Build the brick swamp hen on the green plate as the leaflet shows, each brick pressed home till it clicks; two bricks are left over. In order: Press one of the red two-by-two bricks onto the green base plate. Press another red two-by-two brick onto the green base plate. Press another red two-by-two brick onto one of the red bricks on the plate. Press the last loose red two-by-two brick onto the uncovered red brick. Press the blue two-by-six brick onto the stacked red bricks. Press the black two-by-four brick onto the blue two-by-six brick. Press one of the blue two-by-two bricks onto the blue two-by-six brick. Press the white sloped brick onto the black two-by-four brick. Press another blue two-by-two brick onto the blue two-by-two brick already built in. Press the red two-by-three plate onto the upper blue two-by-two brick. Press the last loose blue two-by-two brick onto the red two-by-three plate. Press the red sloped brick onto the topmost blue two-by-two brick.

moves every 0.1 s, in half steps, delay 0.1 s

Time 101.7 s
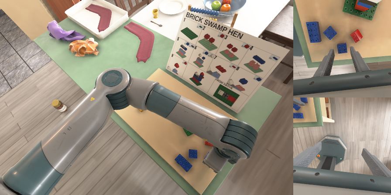C560 R539605196500600500557500418128e576549121 L537667274500600500566500575050e461596312

hold
L497500502
hold
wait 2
L498508501
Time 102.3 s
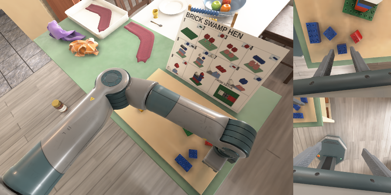C560 R539605196500600500557500418128e576549121 L537667274500600500566500575050e461596312

L498516501
L497526499
L497526499
L497522499
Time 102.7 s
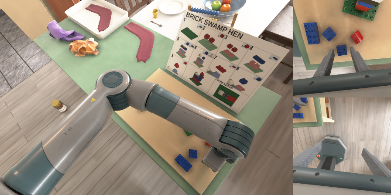C560 R539605196500600500557500418128e576549121 L537670274500600500566500575050e461598312

L499516498
L499510498
hold
hold
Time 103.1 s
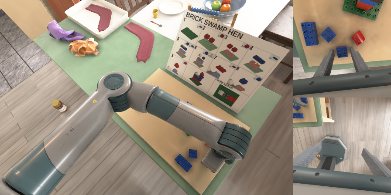C560 R539605196500600500557500418128e576549121 L537674274500600500566500575050e461600311

L498498501499500498460
L497498499499500498460
L497498499500500500460
L499496498500500500490
